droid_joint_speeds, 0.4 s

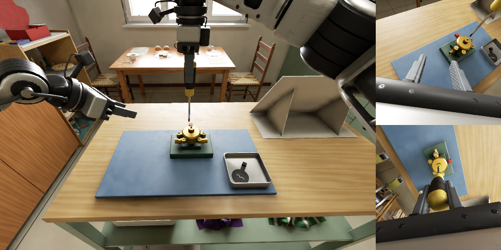R joints 106 9 -82 56 -82 107 -30, 530 -54 310, 0 0 -100, 98 -19 0, 29. L joints 89 60 -86 115 -97 46 11, 504 132 226, 50 -55 -67, -73 -68 0, 48. Torso joints 456. Base. Head -6 40. Camera 124 -9 478, 76 -8 -65, -10 -100 0

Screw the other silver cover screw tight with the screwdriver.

[-0.06, -0.17, 0.03, -0.13, -0.07, -0.03, -2.01, 0.83, 0.00, 0.00, 0.00, 0.00, 0.00, 0.00, 0.00, 0.56, 0.000, 0.000, 0.000, 0.000, 0.00, 0.00]
